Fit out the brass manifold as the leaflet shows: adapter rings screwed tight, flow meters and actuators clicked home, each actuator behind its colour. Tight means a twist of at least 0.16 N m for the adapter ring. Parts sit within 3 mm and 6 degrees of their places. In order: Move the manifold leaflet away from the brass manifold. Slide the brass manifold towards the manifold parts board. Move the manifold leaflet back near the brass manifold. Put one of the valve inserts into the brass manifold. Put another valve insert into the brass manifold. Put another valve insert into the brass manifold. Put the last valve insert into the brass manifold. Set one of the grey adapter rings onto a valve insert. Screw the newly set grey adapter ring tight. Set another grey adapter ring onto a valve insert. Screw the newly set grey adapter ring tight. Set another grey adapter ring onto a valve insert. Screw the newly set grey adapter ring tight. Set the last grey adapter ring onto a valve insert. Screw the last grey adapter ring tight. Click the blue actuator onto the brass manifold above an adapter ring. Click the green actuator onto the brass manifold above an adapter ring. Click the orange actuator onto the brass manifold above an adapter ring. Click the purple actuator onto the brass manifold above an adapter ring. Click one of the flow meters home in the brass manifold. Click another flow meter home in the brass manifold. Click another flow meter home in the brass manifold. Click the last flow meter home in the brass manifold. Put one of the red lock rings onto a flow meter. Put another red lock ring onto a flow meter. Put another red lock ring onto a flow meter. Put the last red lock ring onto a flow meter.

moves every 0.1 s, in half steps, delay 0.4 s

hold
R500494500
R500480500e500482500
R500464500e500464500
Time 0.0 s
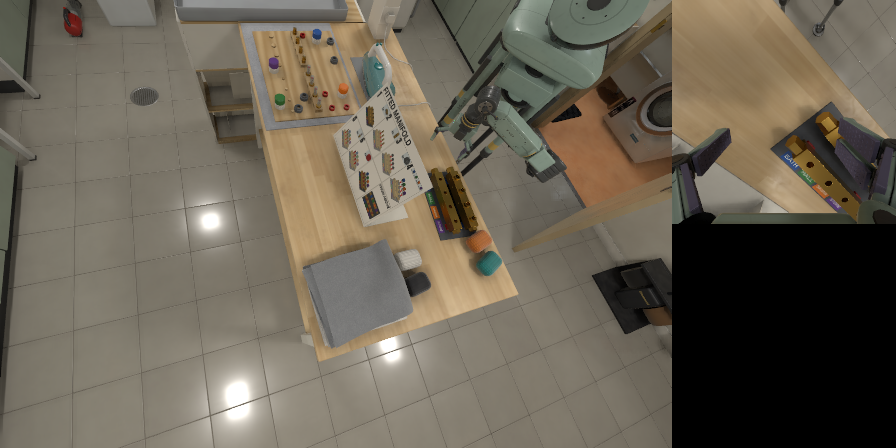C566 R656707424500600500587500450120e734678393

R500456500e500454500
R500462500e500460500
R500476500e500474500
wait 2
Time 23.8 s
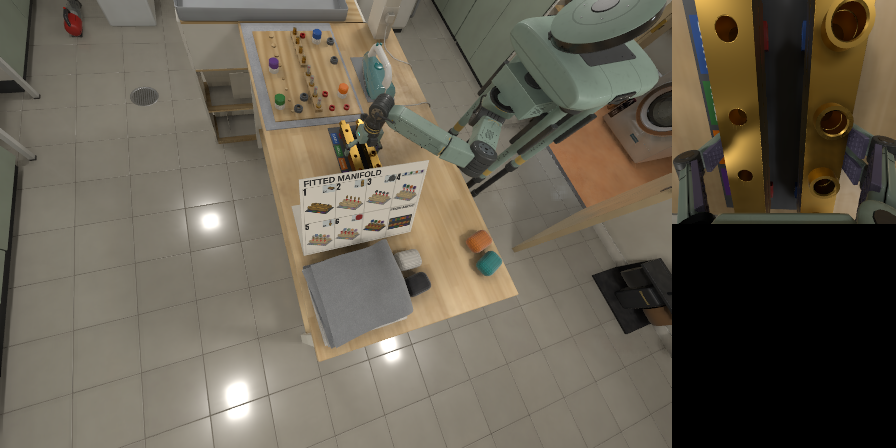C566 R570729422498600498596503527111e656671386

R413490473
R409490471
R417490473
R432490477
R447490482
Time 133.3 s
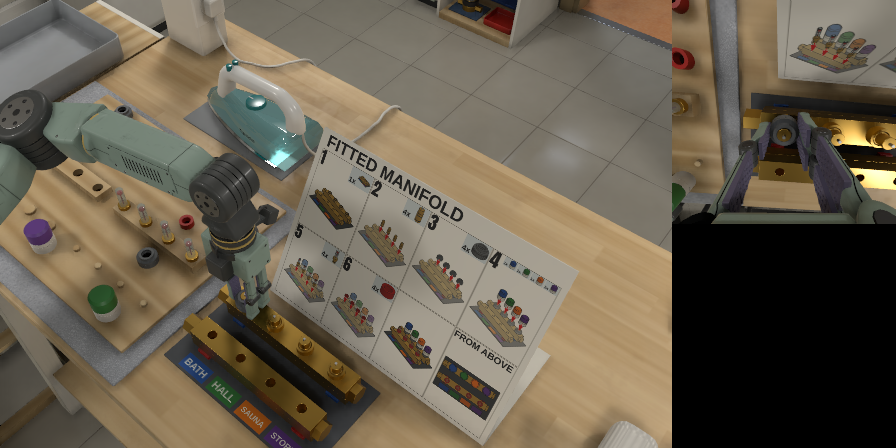C550 R465731406500600500576500435034e387683449

R500502498500610500500
R498502498500610500500
R498502498500610500500e498496500
R498502498500610500500
R498502498500608500500
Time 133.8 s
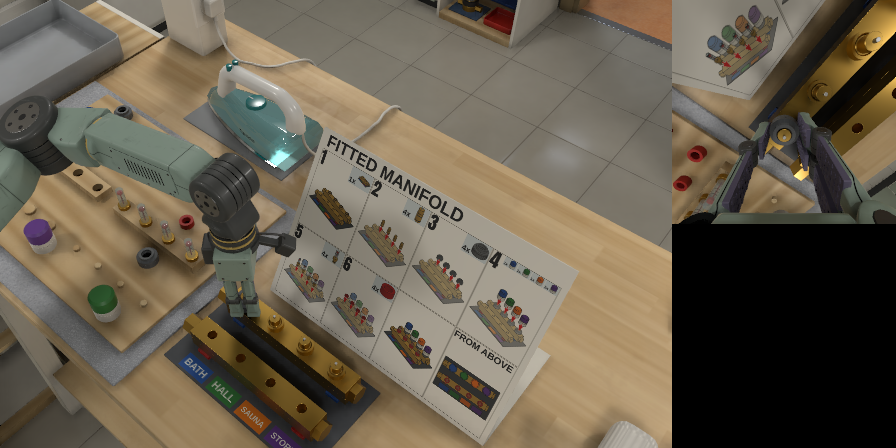C550 R465731406500600500489500401034e388687450

R498502498500610500500e504506500
R498502498500608500500e498486498
R498502498500610500500
R498502498500608500500
R498502498500604500500e500504500
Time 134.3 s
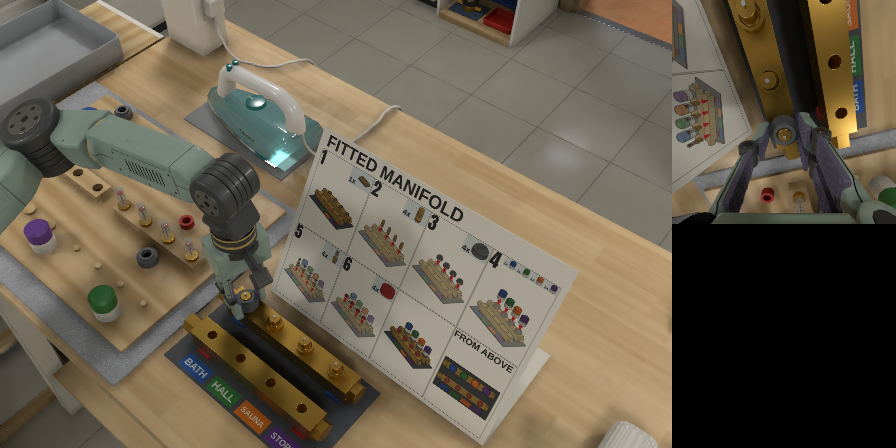C550 R465731406500600500412500452034e388688450

R498502498500582500500e494484498
R498502498500556500500
R498502500500542500500
R498502500500538500500
R498502500500528500500
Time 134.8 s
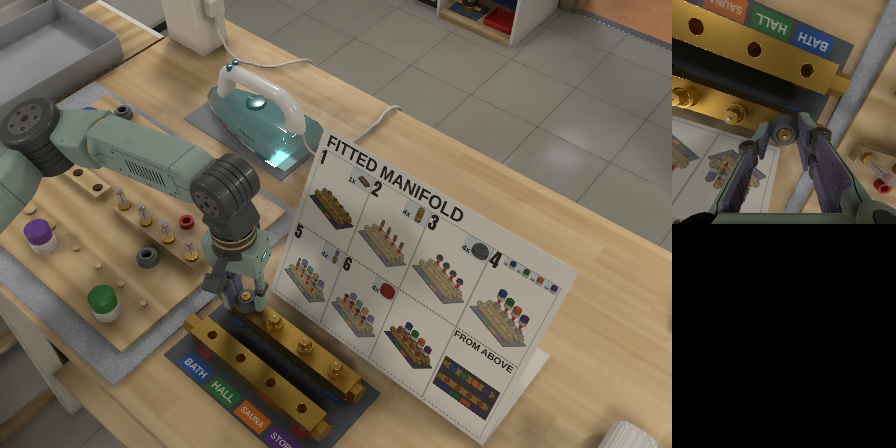C550 R465731406500600500410500543034e388688450

R500500500500490500500
hold
hold
hold
hold
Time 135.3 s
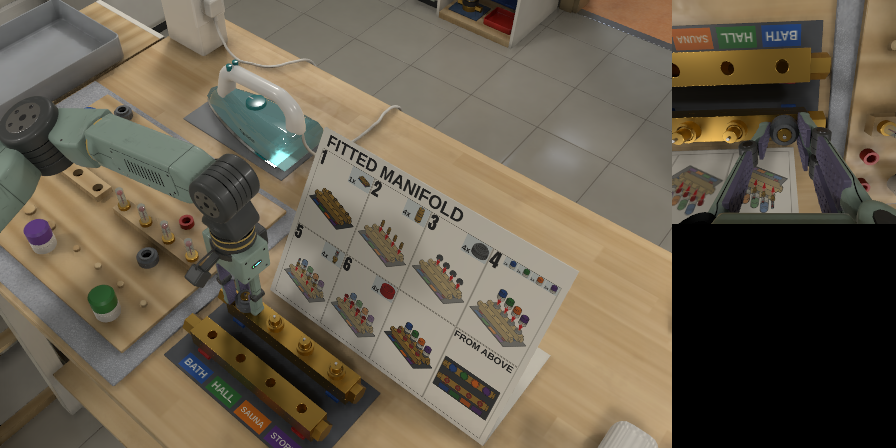C550 R465731406500600500427500568034e388687450

R500500500500514500500
R500500500500530500500
R500500500500538500500
R500500500500536500500
R500500500500522500500
hold
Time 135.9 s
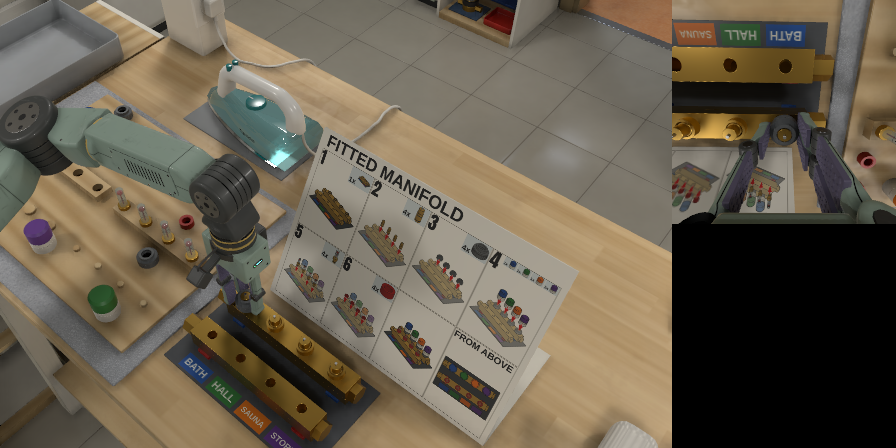C550 R465731406500600500425500567034e388687450

hold
R500500500500502500514
R500500500500502500512
hold
hold
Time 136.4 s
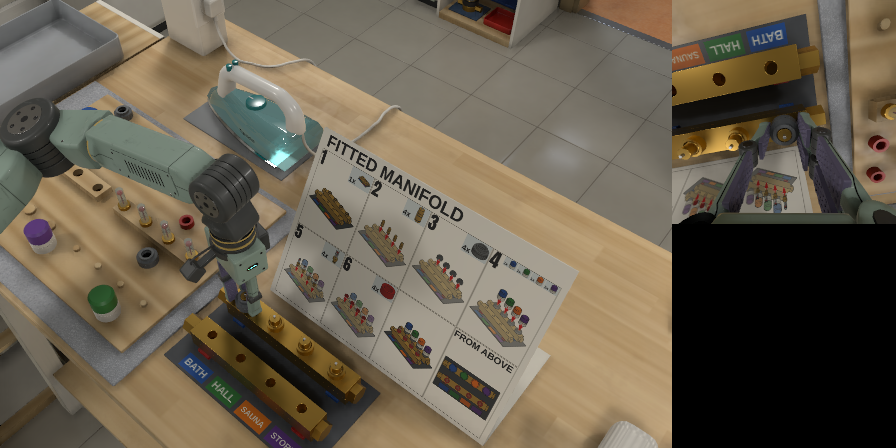C550 R465731406500600500439500580034e388688450

R500496500
R500478500
R498458502500496500507
R488444506500476500500
R478442512500452500500
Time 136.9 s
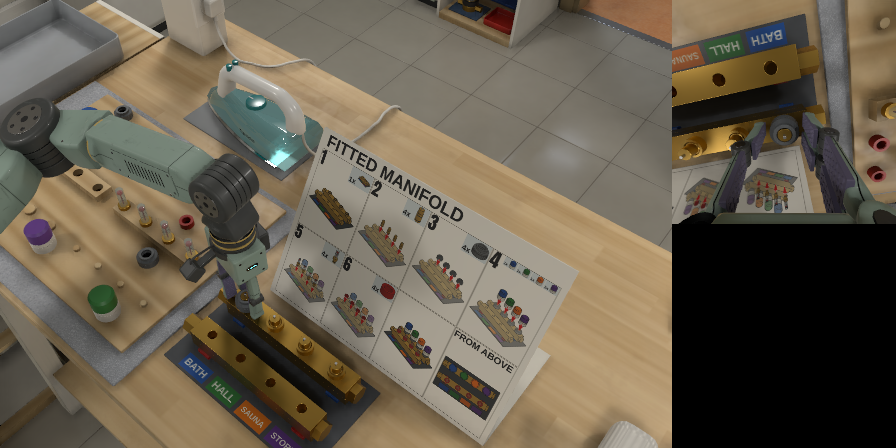C550 R465731406500600500440500580046e388688450

R468454520500432500500
R460468524500422500500
R454480528500418502500
R454484528498416502500
R452490528498414500500
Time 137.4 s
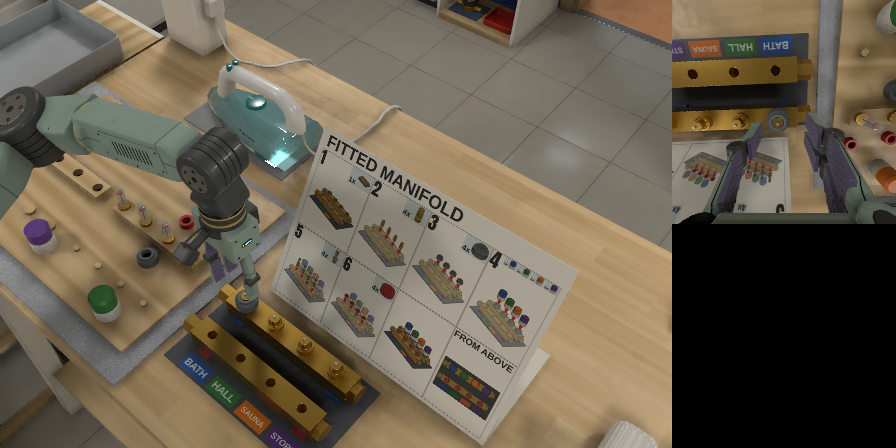C550 R462719408501600500423500564053e386682449

R452494528500416500500
R450496530500416502500
R450498530500416502500e442486510
R450502530500416500500e446502514
R452506530500416500500e442496510
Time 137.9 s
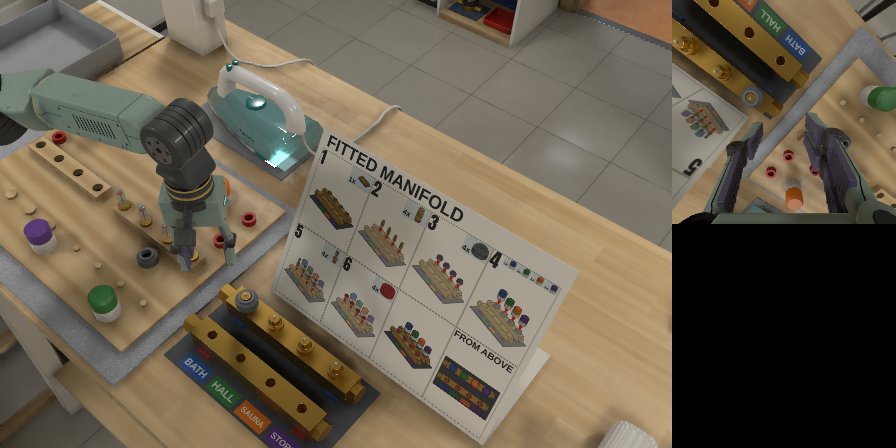C550 R451715415501600500400501495053e372674453

R450508530498414500500e440496508
R450510528498416502500e448510512
R452514528500414502500e446506508
R454520528500414502500e446510508
R454524526500416500500e448516508
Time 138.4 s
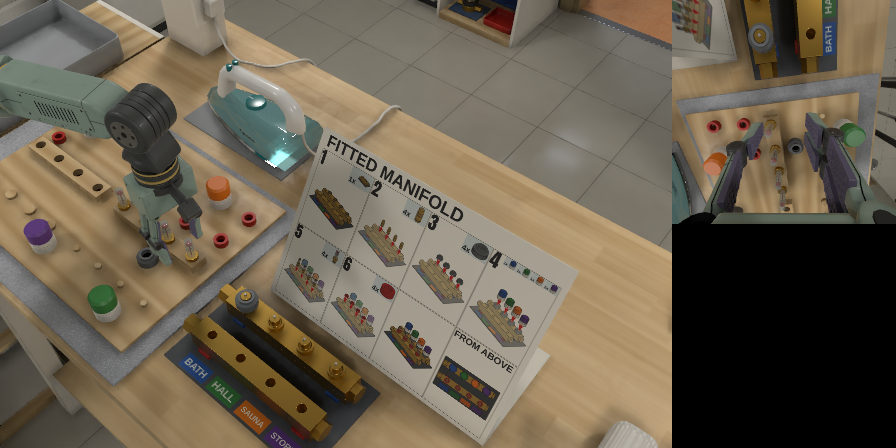C550 R438715423501600500431501428053e357671456

R454528526500416500500e446510504
R458538526500414502500e448508502
R464546520500418502500e460522506
R476550514500438500500e472528508
R486546508500460500500
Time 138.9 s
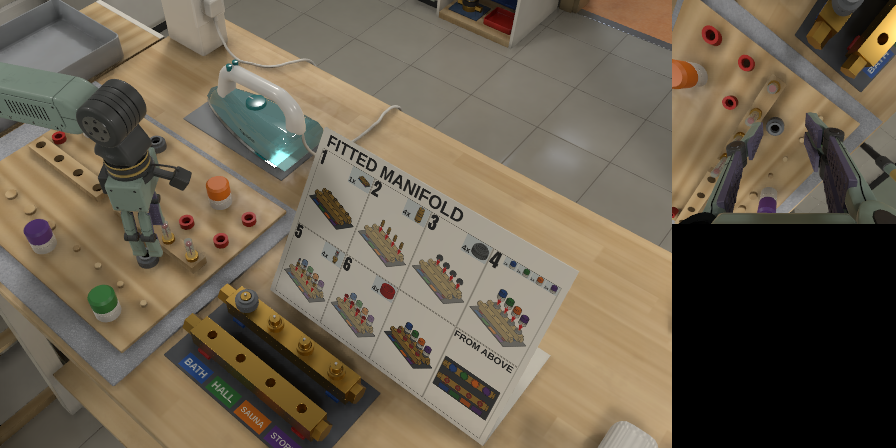C550 R426720430501600500499500400053e342673458

R494526504
hold
R500500500500500500500
hold
hold
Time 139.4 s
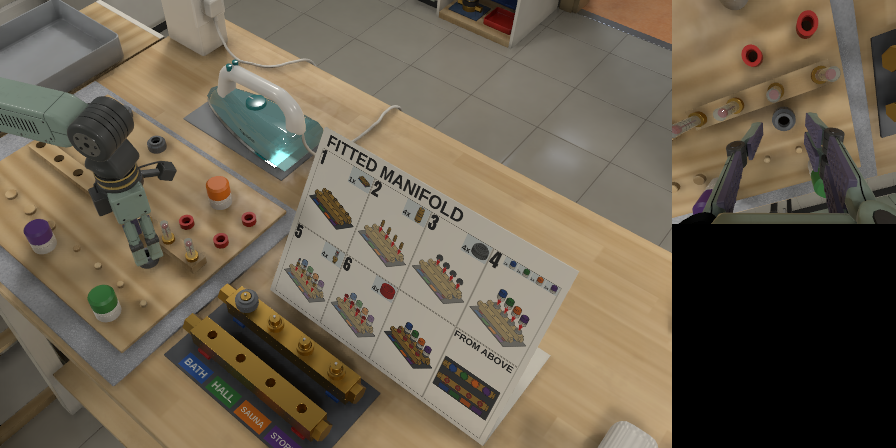C550 R419731434500600500552500414053e333677460

R502512500
R504526498
R504532498
R502530500
R500522500
R500514500500500500460
R500506500500500500460
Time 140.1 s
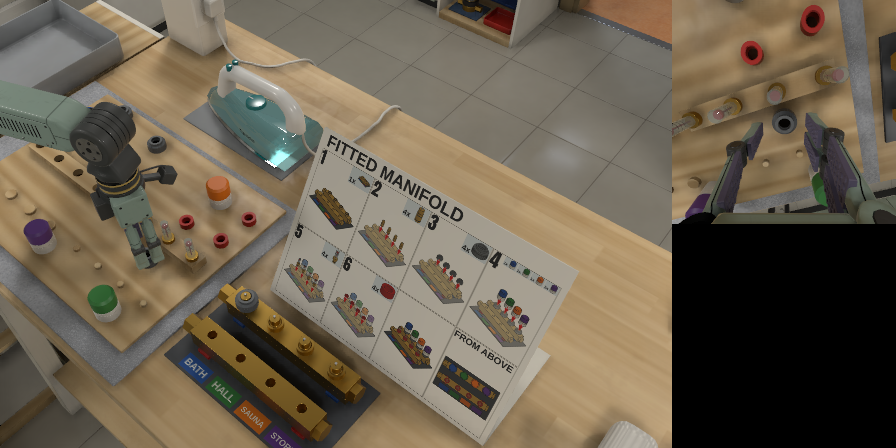C550 R419734434500600500552500415053e333679460

R500502500500500500460
R500500500500500500460
R500500500500500500460
hold
hold
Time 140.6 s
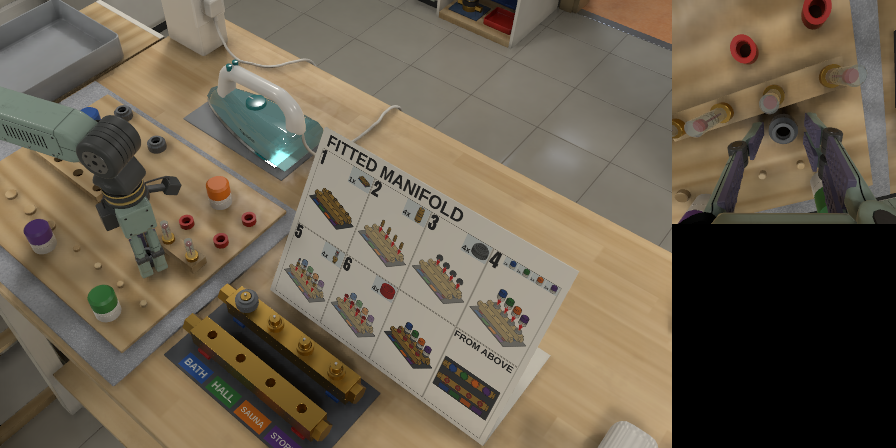C550 R420739434500600500552500414048e333681461

hold
R500496500
R500476500
R504452498500496500500
R526432484500482500500e528466490
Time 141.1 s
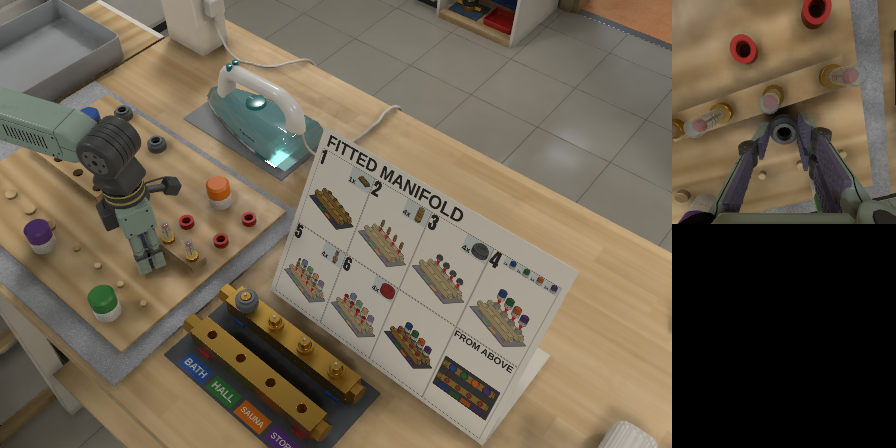C550 R420739434500600500552500414034e333681461

R550426468500466500500e564476494
R574434452500454500500e590472490
R584452446500448500500e604480488
R592464440500446500500e612482482
R596474438500446498500e614498480
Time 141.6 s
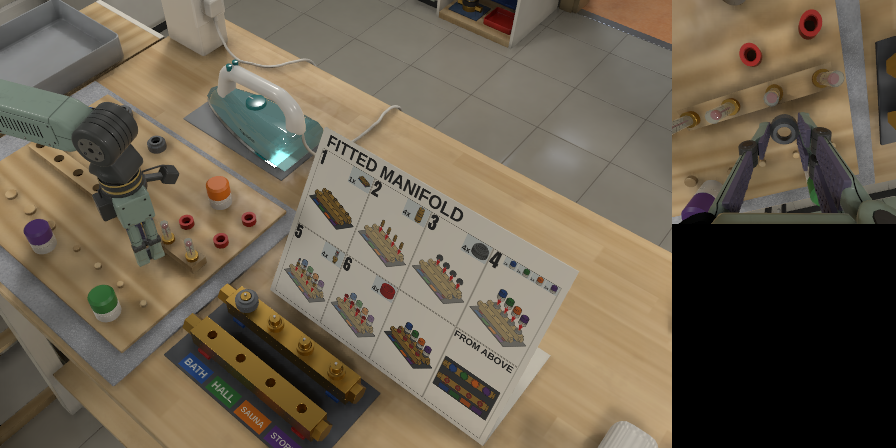C550 R421731433500600500556500417034e335677459

R596484438502446498500e612500472
R598490438500444498500e604492462
R598494436500442498500e606498456
R598500436500442498500e604508452
R594510440500444498500e596508448
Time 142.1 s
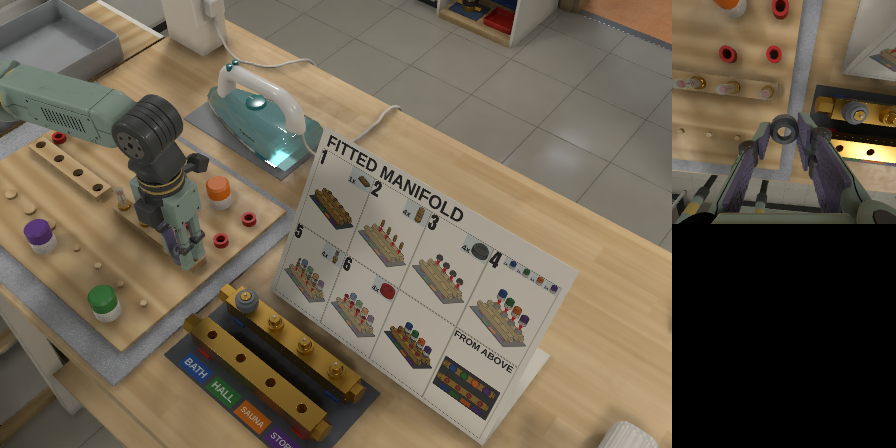C550 R442718419500600500586500449034e361672455

R588516446500444498500e582502446
R564522458500454498500
R542528472500466498500
R520520490500482498500
hold
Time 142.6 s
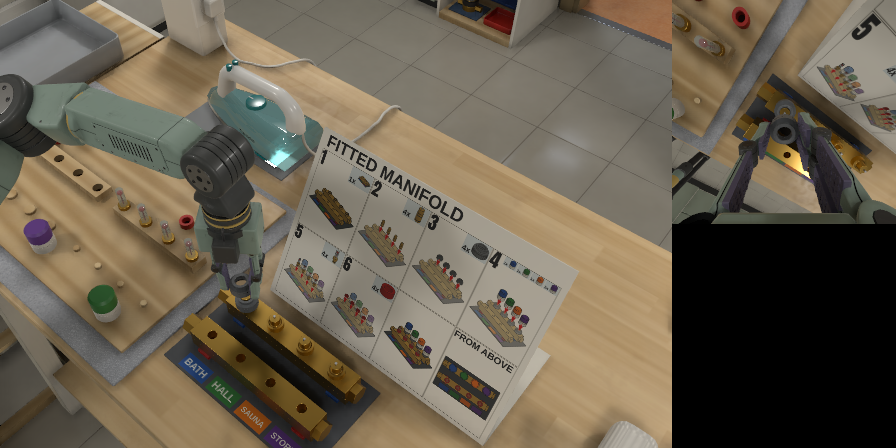C550 R467717402499600500600501498034e389672443

R502500500
hold
R500502500
R500512500
R500524500
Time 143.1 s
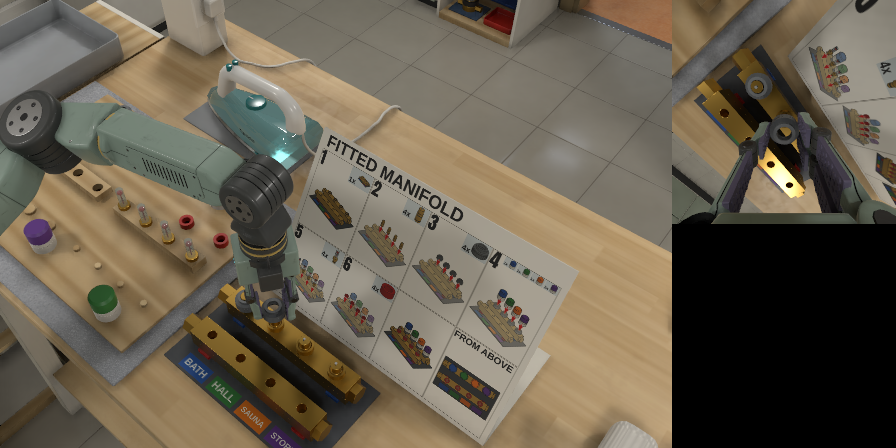C550 R477722396500600500597500524034e397673437

R500532500
R500534500
R500528500
R500520502
R500514500
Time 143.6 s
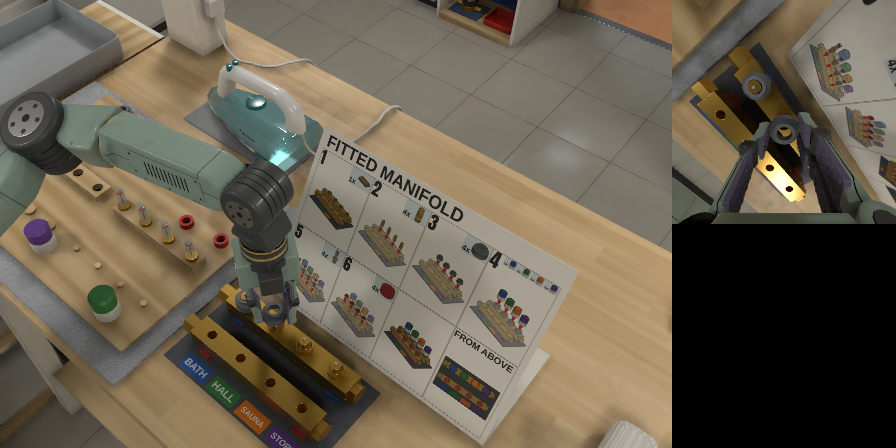C550 R477725395500600500597500523034e398674437

hold
hold
R502508500500542500500
R502508500500584500500
R502508500500608500500
R502508500500608500500
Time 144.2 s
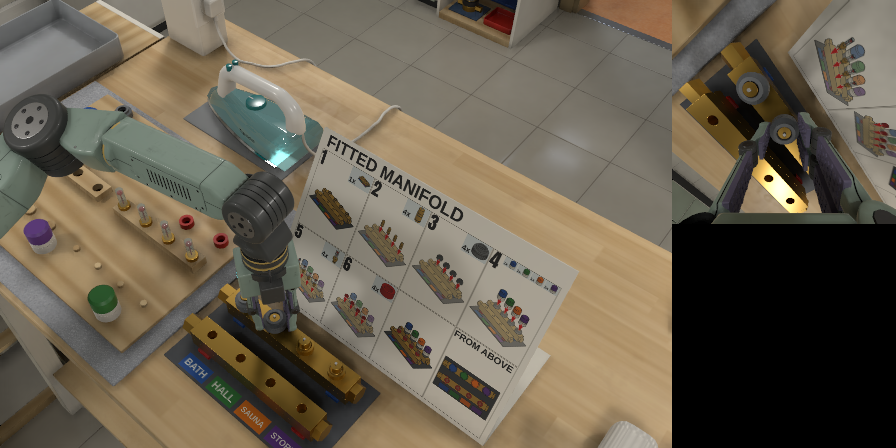C550 R477729396500600500597500523034e398676438

R502508500500610500500
R502508500500608498500
R502508498500610500500
R502508498500612500500
R502508498500610500500
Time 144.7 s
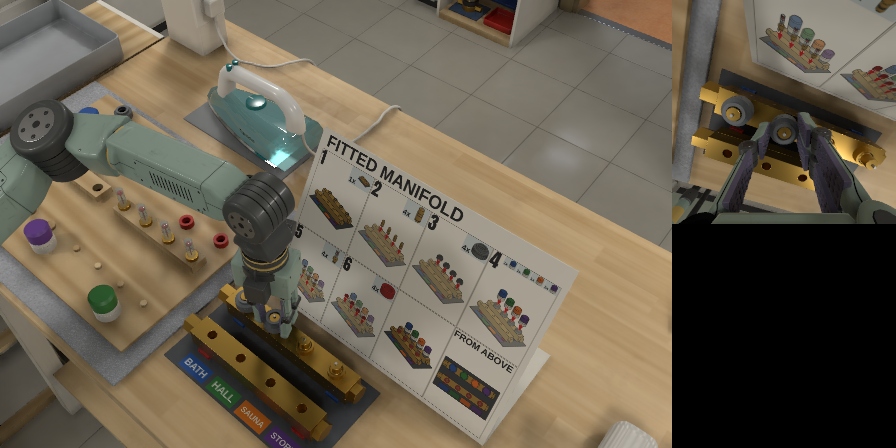C550 R477729396500600500591500458034e399680439

R502508498500608500500e510528502
R502508498500610500500
R502508498500608500500
R502508498500612500500e498494500
R502508498500612500500e496492500
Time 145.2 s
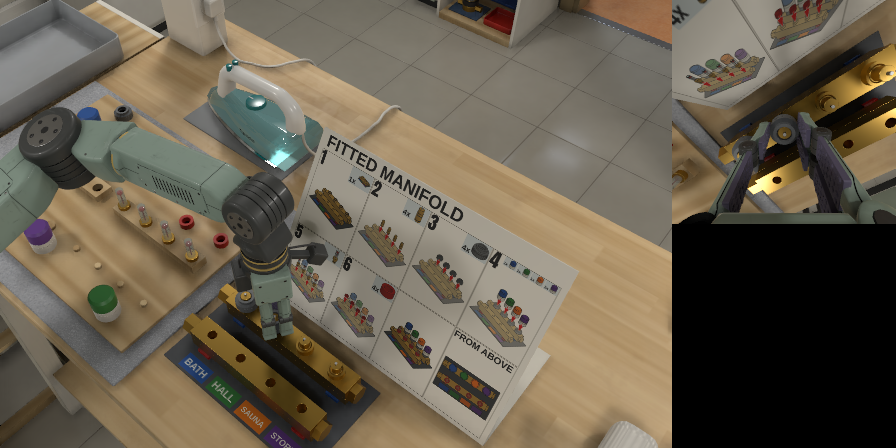C550 R477730396500600500519500402034e400685440

R502508498500610500500
R500508498500610500500
R500508498500612500500e500504502
R500508498500612500500e498492500
R500508498500610500500e500498500
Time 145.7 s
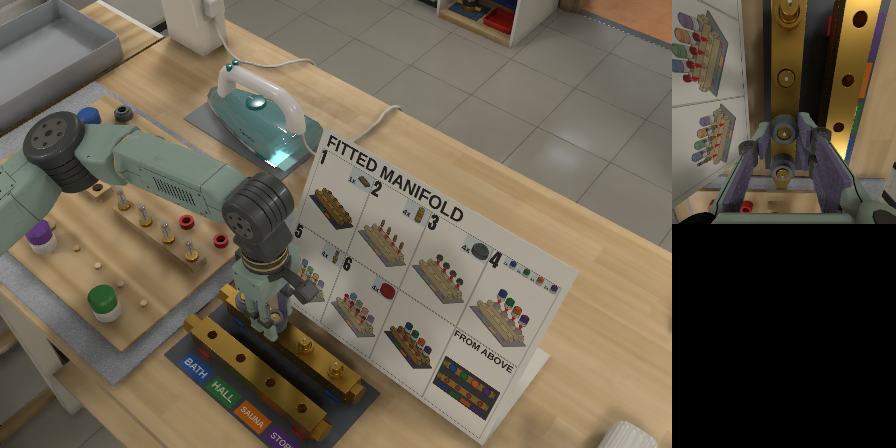C550 R477730396500600500430500429034e400686440

R500508498500610500500
R500508498500612500500
R500508498500610500500e498494500
R500508498500608500500e496490500
R500508498500610500500
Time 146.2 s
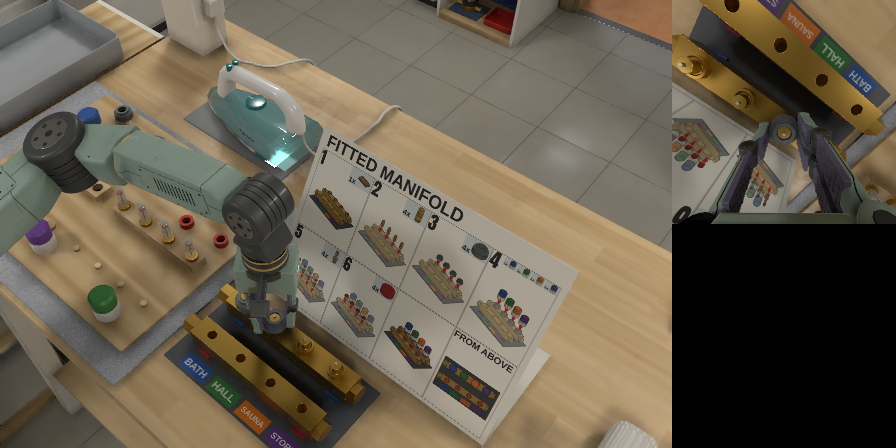C550 R477730396500600500401500516034e401687440

R500508500500610500500
R500508500500606500515
R500508500500566500511
R500506498500528500500
hold
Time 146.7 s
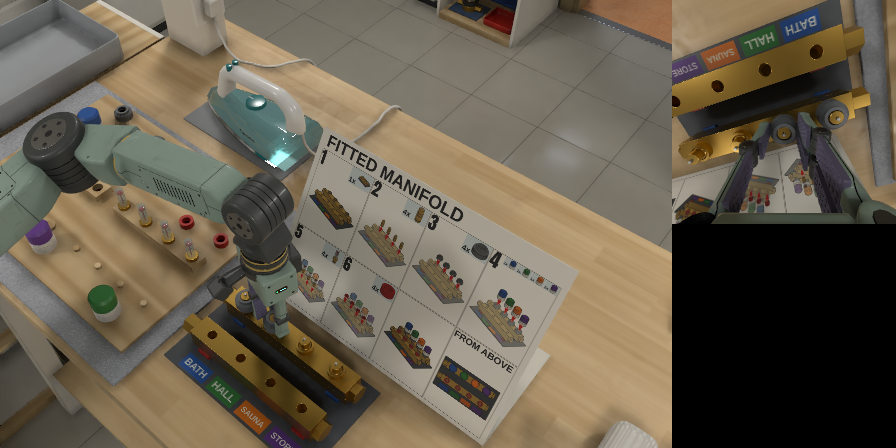C550 R477730396500600500457500590034e400687440

R500498500500494500500
R500500500500456500500
R500500500500414500500
R500498500500392500500
R500500502500388500500
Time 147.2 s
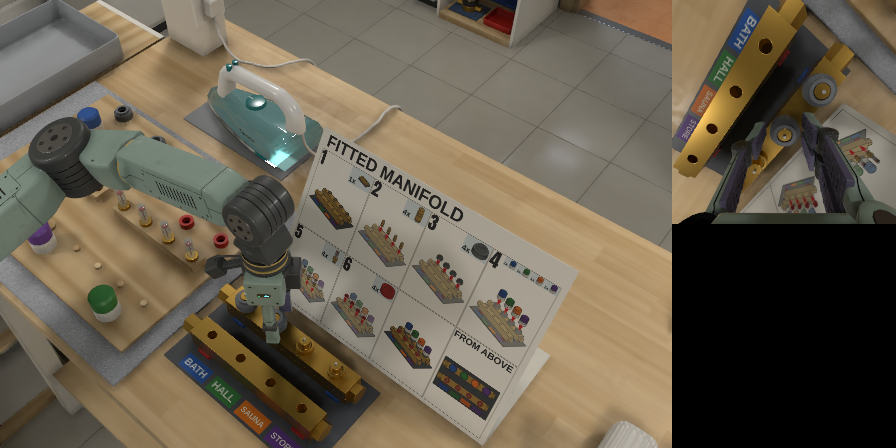C550 R477731395500600500505500600045e401690441

R500500502500390500500
R500500500500390500500
R500500500500390500500
R500500500500390500500
R500500500500390500500
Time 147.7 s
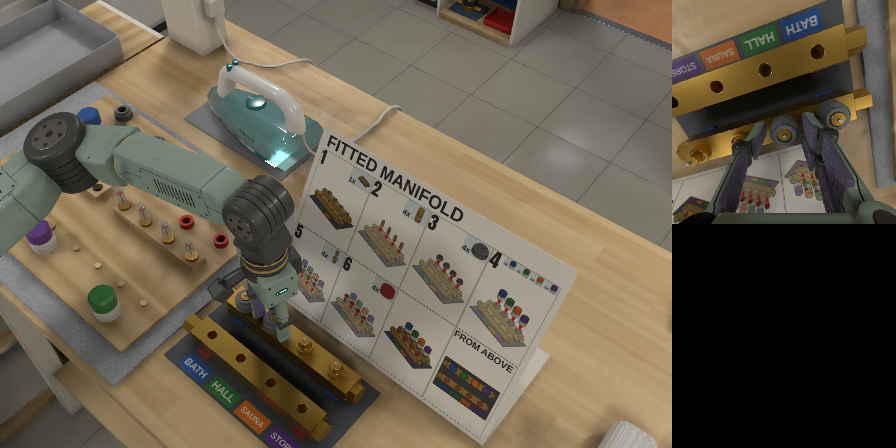C550 R477731396500600500440500580045e400686440

R500500500500388500500
R500500500498388500500
R500500500500390500500
R500498500500390500500
R500500500500388500500e498496500
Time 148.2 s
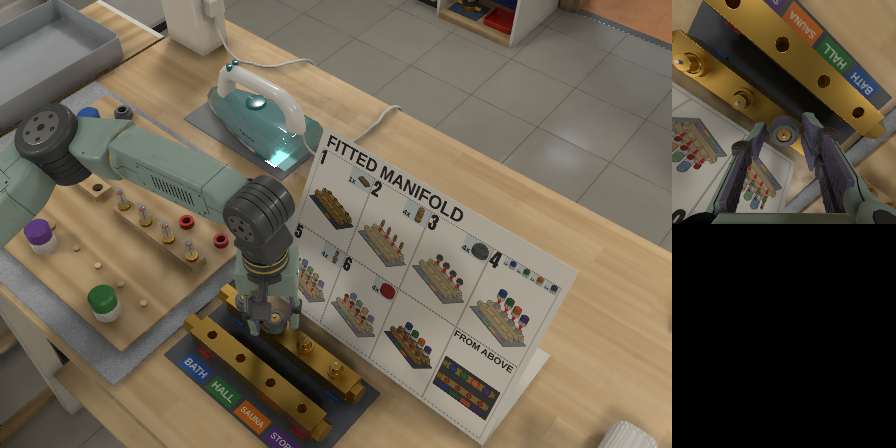C550 R477731396500600500400500494045e399681439

R500500500500390498500
R500502500500390500500e500500500
R500498500500390500500e502508502
R500500500500386500500
R500500500500386500500e500496498
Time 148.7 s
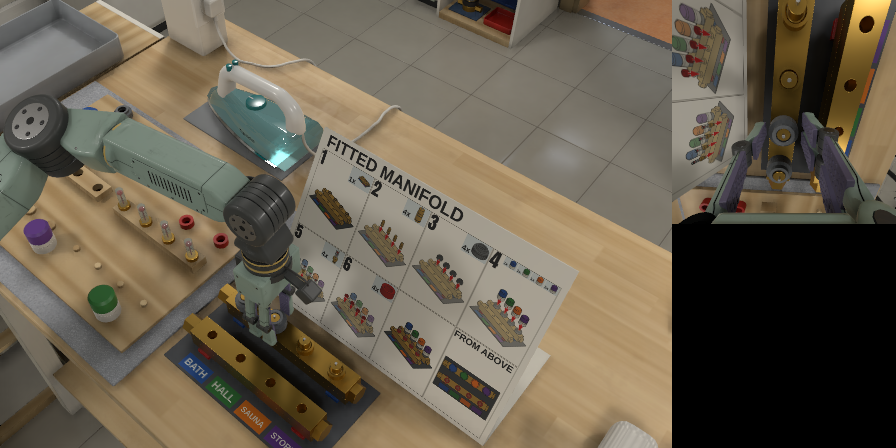C550 R477730395500600500450500413045e398677438

R500498500500390500500e502504502
R500500500500390500500
R500502500500390500500e500494498
R500500500500388500500e502504500
R500500500500396500500
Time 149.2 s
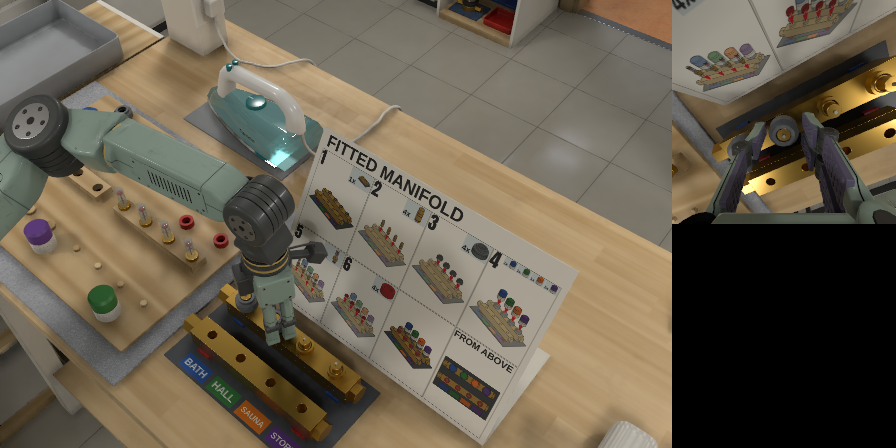C550 R477730396500600500546500411045e398676438

R500500500500432500500
R500498500500474500500
hold
R500500500500500500479
R500502500
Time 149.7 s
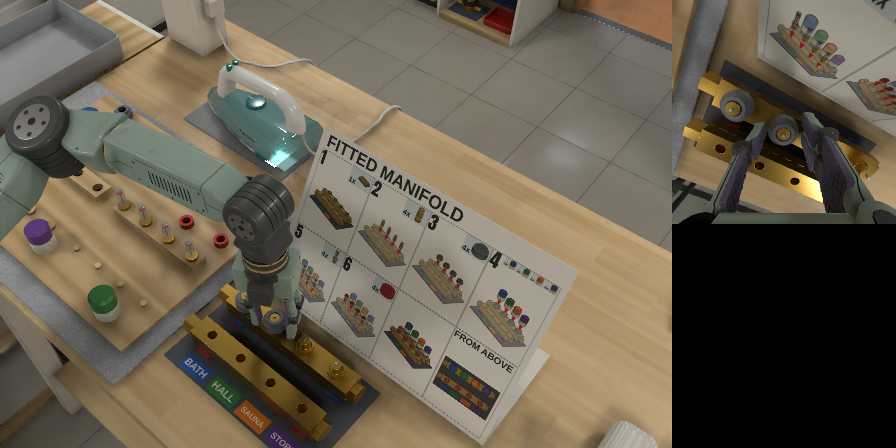C550 R477731396500600500599500488045e398677438

R500500500
hold
hold
hold
hold
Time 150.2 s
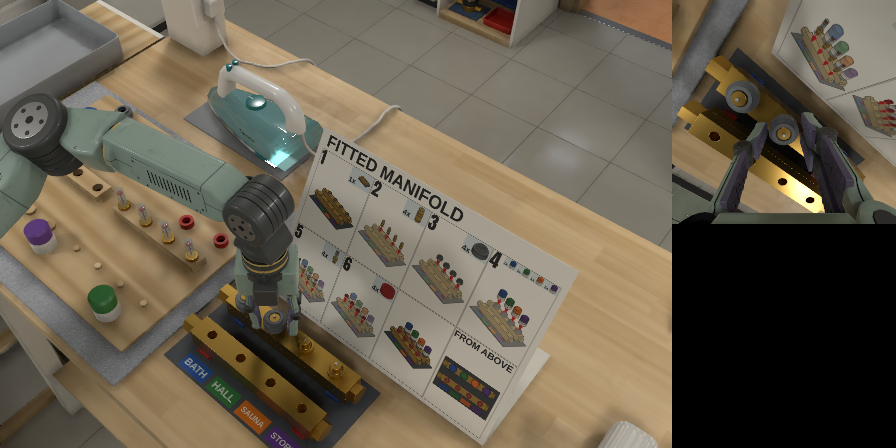C550 R477730395500600500600500500040e398676438

hold
hold
hold
R502500500500544500500
R502500500500588500500
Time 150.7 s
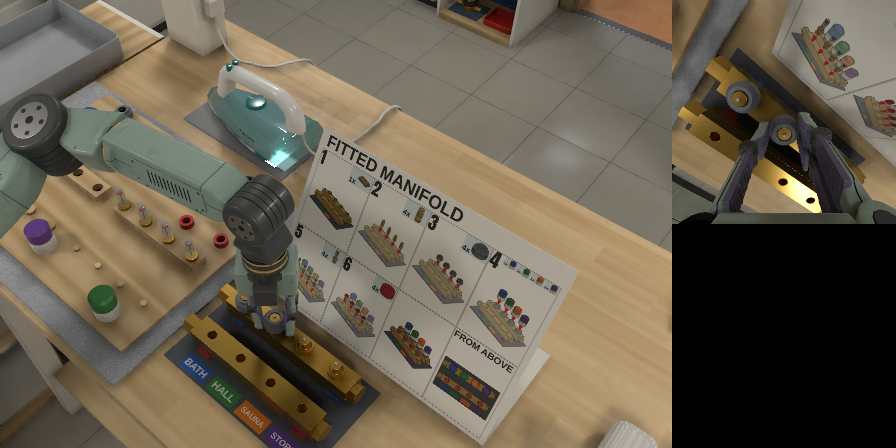C550 R477730395500600500600500500034e398676438

R502500500500610500500
R502500500500614500500e506530508
R502500500500612500500
R502500500500614500500
R502500500500612500500
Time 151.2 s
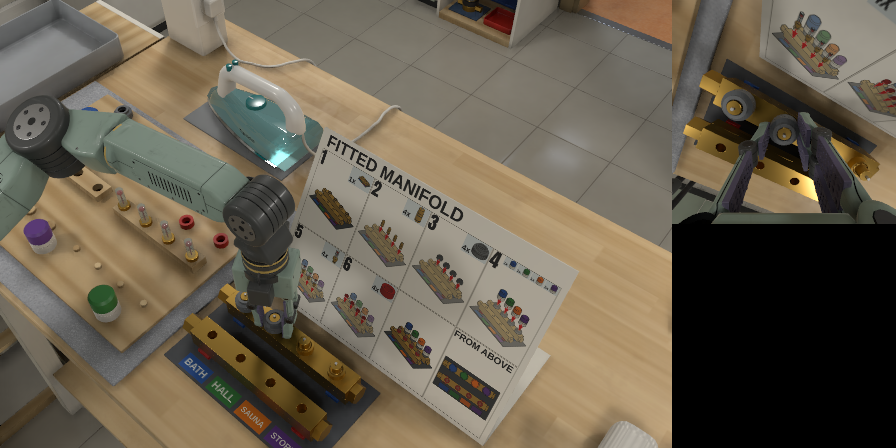C550 R477730395500600500596500471034e398678438

R502500500500612500500
R502500498500614500500
R502500498500612500500
R502500498500614500500
R502500498500612500500
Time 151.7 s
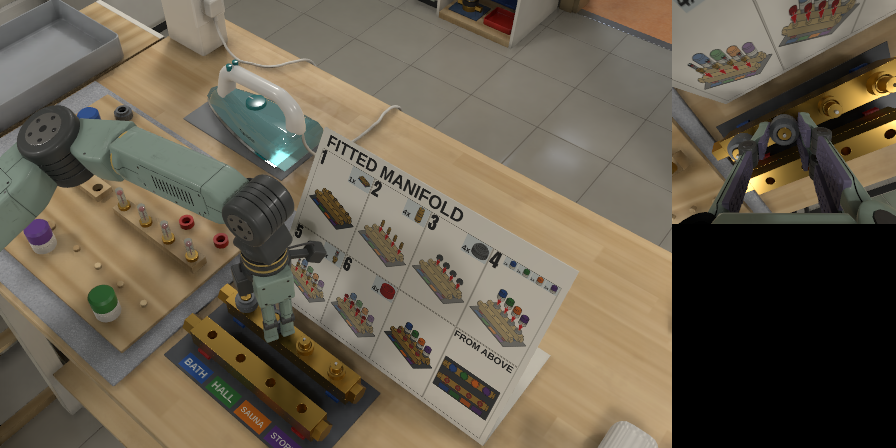C550 R477730396500600500529500404034e399684440

R502500498500614500500e500496498
R502500498500612500500
R502500498500612500500
R502500498500614500500
R500500496500612500500e498488498
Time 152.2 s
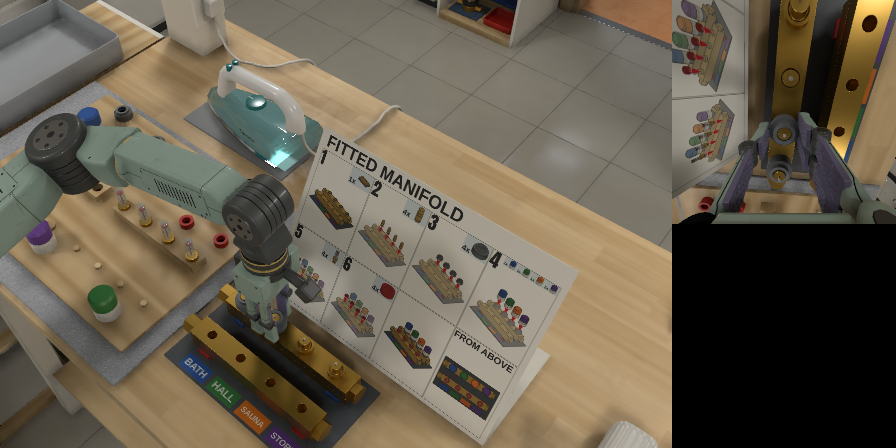C550 R477731396500600500435500424034e401688441

R500500496500612500500
R500500498500612500500
R500500498500614500500
R500500498500614500500e502504500
R500500498500612500500e498486498
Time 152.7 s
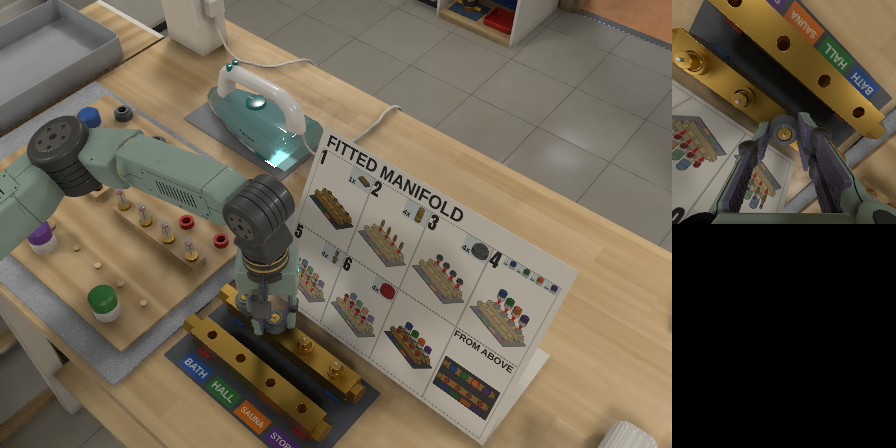C550 R477731396500600500401500513034e401688440

R500500498500612500500
R500500498500606500515
R500500498500568500511
hold
R500500500500504500500
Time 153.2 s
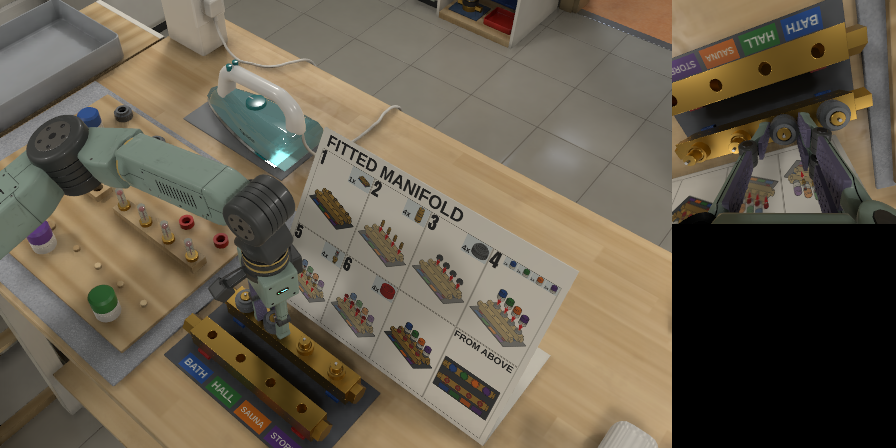C550 R477731396500600500456500590034e401688440

R500500502500492500500
R500500502500456500500
R500500500500416500500
R500500500500394500500
R500500500500388500500
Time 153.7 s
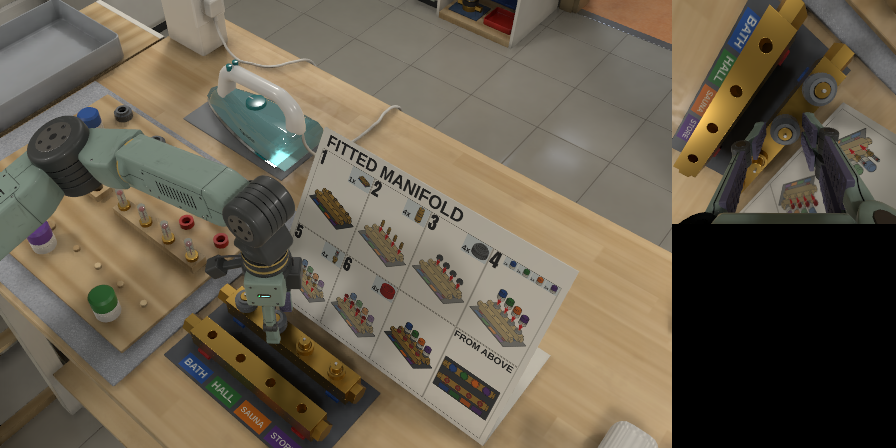C550 R477731395500600500506500600045e401689440

R500498500500388500500
R500500500500390500500
R500500500500390500500
R500500500498388500500
R500500500500390500500
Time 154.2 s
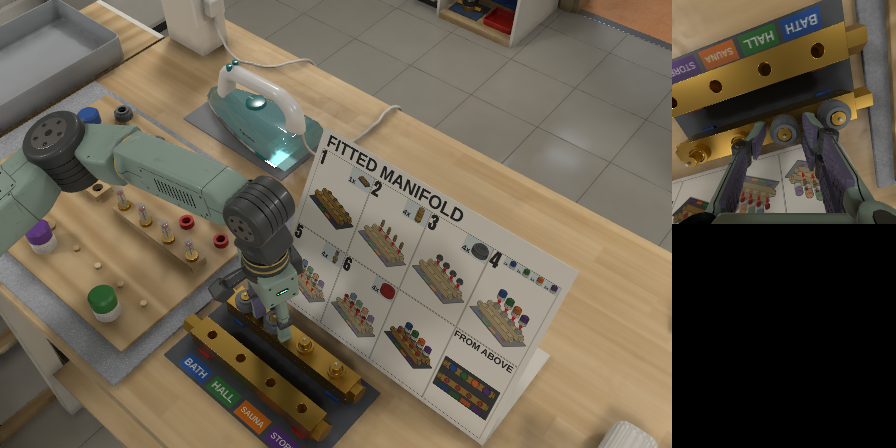C550 R477731395500600500440500580045e400686440

R500500500500390500500e490470494
R500500500500388500500
R500498500500390500500e496490498
R500498500500388500500e500504502
R500502500500388500500
